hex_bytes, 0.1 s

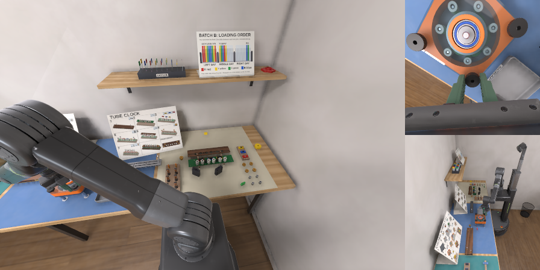R -615 615 324, 0 100 1, 63 -1 78, 25. Base. Head -9 41. Camera 723, 0 66 75, 100 0 0

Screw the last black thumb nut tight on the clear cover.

8008008007FD7FE9C1D25800800800800800
